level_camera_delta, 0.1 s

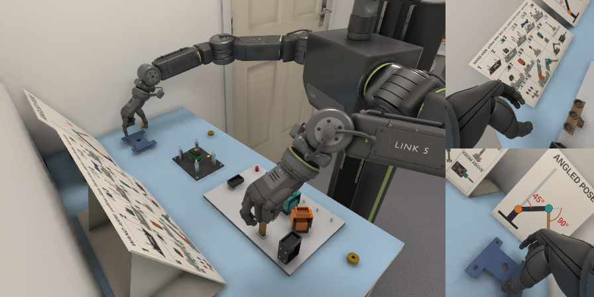R -335 500 851, 0 100 0, -77 0 -63, 44, tips 13 0 105, 13 77 106, 5 37 63, -8 34 55, -18 33 50. L 62 404 351, 0 100 0, 96 0 28, 33, tips 13 -16 104, 20 -62 105, 6 -62 106, -8 -34 55, -18 -33 50. Base. Camera 557, -2 57 82, 100 4 0

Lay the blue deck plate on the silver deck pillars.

R500515500500501500499t500500500m500500500r500500500l500500499 L500500500t500500500i500500500r500500500l501500499 B500500500
